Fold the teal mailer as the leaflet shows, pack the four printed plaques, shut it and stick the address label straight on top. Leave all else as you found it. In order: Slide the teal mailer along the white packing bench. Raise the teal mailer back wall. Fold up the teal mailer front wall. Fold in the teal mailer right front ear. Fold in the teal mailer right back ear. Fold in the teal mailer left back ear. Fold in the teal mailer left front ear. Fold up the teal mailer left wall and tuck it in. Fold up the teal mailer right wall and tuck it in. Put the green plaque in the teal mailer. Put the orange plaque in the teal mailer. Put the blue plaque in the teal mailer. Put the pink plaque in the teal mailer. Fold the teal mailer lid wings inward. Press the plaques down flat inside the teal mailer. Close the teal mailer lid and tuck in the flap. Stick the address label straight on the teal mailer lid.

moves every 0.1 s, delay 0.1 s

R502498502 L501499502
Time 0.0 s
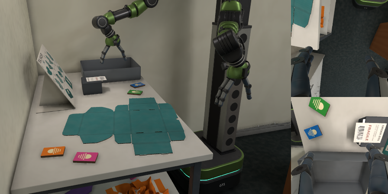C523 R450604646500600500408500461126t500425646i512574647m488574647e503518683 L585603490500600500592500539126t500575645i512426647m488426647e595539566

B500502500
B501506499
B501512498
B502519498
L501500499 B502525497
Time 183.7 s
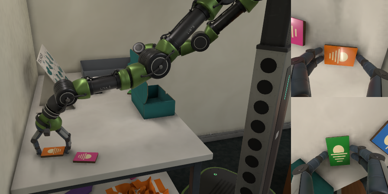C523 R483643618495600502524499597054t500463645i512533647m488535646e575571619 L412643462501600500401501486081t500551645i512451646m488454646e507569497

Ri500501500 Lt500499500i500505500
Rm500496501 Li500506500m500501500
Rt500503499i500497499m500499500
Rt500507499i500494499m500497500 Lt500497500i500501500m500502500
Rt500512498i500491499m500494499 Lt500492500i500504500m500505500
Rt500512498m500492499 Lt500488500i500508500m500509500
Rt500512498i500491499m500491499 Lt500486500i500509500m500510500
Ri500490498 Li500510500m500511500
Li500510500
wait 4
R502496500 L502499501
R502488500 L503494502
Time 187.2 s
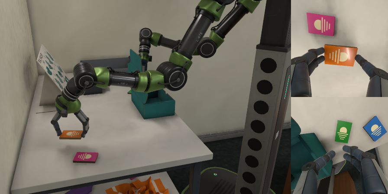C523 R494622613495600502509499600034t500473646i512524647m488525647e583578617 L431629472501600500400501504075t500548645i512456647m488456647e528586506

R493505505500506499500i500513499m500512499 L546491525500511500500
R492505505500506499500 L548491526500512499500
R492505505500506500500 L548491526500512499500
R492505504500506500500 L548491526500512499500
R493505504499506500500 L549491526501512499500
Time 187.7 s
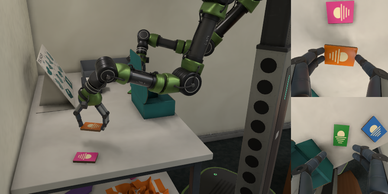C523 R490625615496600502518499598065t500458646i512541646m488541646e581576618 L450626483501600499402501521075t500548645i512456647m488456647e546594513

R492505505499506499500 L549491526501512499500
R493506505500506499500 L549491525500512499500
R492506505500506500500 L548491526500512499500
R493506505500506500500 L547492525500512499500
R493507505500506500500 L544492524501511499500
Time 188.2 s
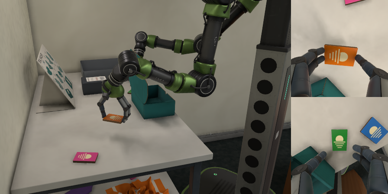C523 R486628617498600502527499596065t500458646i512541646m488541646e577574619 L471622494501600498407502538075t500548645i512456647m488456647e563597520

R495512504500505500500 L536493519501509499500
R496518502500504500500 L527495514500507499500
R498523501 L516497508
R499525501
R501524500
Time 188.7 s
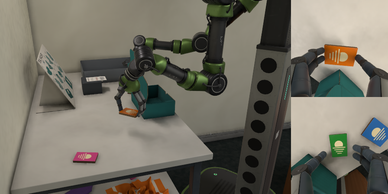C523 R484635618499600502533499595065t500458646i512541646m488541646e575571619 L483620500502600498412503548075t500548645i512456647m488456647e571597524

R501520500
R501515500
R501511500
hold
hold
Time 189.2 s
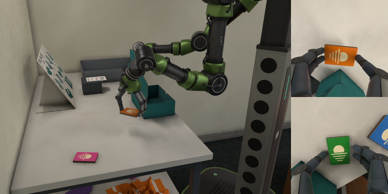C523 R484643618499600502533499595065t500458646i512541646m488541646e574570620 L483620501502600498412503548075t500548645i512456647m488456647e571597524

hold
Rt500501500i500499500m500499500
R502501501500500500500t500505500i500495500m500495500
R502501501499500500500
R502502501t500505500i500495500m500495500
R502502500499500500500t500505500i500495500m500495500
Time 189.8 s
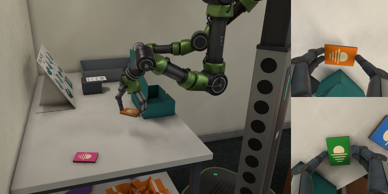C523 R484643618498600501532500595058t500462646i512536646m488538646e574570620 L483620500502600498412503548075t500548645i512456647m488456647e571597524

Rt500505500i500495500
Rt500505500i500495500
R502502500t500500499i500500501m500495500
Rt500499500
R502501500m500495500
R502498500m500495500
R502492500i500499500m500500501
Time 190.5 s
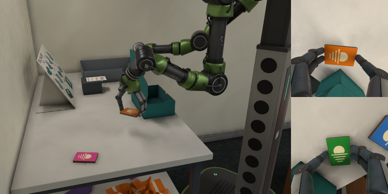C523 R484643618498600501532500595054t500463646i512534647m488533646e574570620 L484620500502600498412503548075t500548645i512456647m488456647e571597524

R502486500t500505499i500497499m500499500
R502480500t500508498i500494498m500496499
R502481500t500510498i500492498m500493498
R502486500t500502500i500498500m500497500
Rt500503501i500497501m500497501
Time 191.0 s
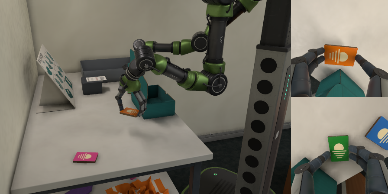C523 R484637618498600500532501595040t500472644i512528645m488529645e576572620 L483620500502600498412503548075t500548645i512456647m488456647e571597524

Ri500497501m500497501
Rt500503501m500496501
Rt500504500i500496500m500495500
Rt500504500i500496500m500495500
Rt500504500i500496500m500495500
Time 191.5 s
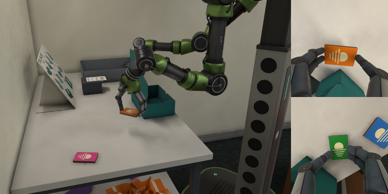C523 R484636618498600500532501595032t500475645i512524646m488524647e575572620 L483620501502600498412503548075t500548645i512456647m488456647e571597524

Rt500504500i500496500m500495500
Rt500504500i500496500m500495500
Rt500504500i500496500m500495500
Rt500504500i500496500m500495500
Rt500504500i500496500m500495500
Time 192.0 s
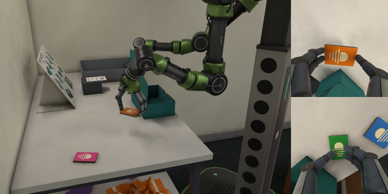C523 R484636618498600500532501595019t500481645i512518646m488517647e575572620 L483620501502600498412503548075t500548645i512456647m488456647e571597524

Rt500504501i500496501m500495500
Rt500504501i500496501m500495500
Rt500505500i500495500m500494500
Rt500506500i500494500m500494500
Rt500499500i500501500m500503500
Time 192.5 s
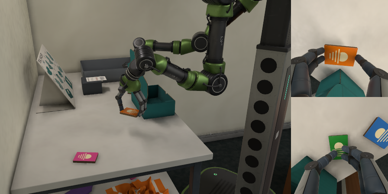C523 R484636618498600500532501595006t500488646i512512647m488509647e575572620 L483620500502600498412503548075t500548645i512456647m488456647e571597524

R501500500t500488500i500511500m500514500
R501501500t500479500i500520500m500522500
R501502500500501500500t500475500i500525500m500526500
R501502500t500480500i500521500m500521500
R501502500500501500500t500488499
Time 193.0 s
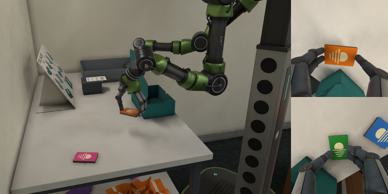C523 R484637618498600500533501594049t500466646i512532647m488531647e575571620 L483620500502600498412503548075t500548645i512456647m488456647e571597524

R501502500500501500500i500506499
R501504500500502500500
R501505500
R501508499
R501510499
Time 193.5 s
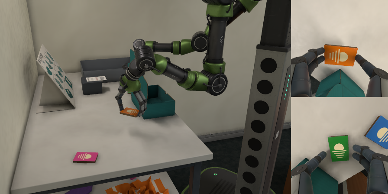C523 R484639618499600500535500594066t500458645i512541646m488540647e575571620 L483620500502600498412503548075t500548645i512456647m488456647e571597524

R501511500
R501511500500500500500
R501507501
hold
Rm500501500
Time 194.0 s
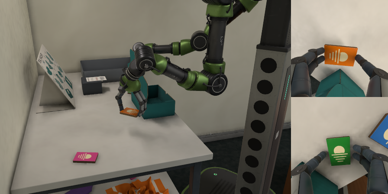C523 R483643618499600500535500594066t500458645i512541646m488540647e574570620 L483620500502600498412503548075t500548645i512456647m488456647e571597524

hold
R502501500500500500500
hold
Rm500502500
R502501500t500505500i500495500m500495500
hold
R501501500500500500500t500505500i500495500
